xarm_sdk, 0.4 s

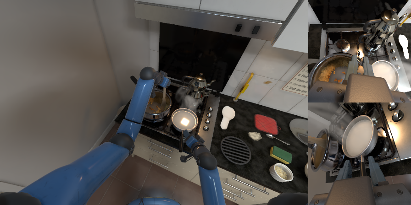R 463 -197 201, 82 8 -57, -32 -76 -56, 42. L 719 -76 366, 55 -46 -69, -64 -77 0, 14. Base. Head 0 50. Camera 107 0 911, 64 0 -77, 0 -100 0
right.set_servo_cartesian([463.0, -197.0, 200.6, -135.4, -36.6, -53.5])
right.set_gripper_position(383)
left.set_servo_cartesian([719.1, -76.4, 366.0, -180.0, -46.1, -39.7])
left.set_gripper_position(123)
base.move(0.0, 0.0, 0.0)
head.move(0.1, 50.0)

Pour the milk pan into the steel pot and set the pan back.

right.set_servo_cartesian([463.2, -196.7, 200.6, -135.4, -36.6, -53.5])
left.set_servo_cartesian([776.7, -39.7, 365.6, -179.9, -46.3, -39.7])
left.set_gripper_position(2)
head.move(0.2, 49.9)
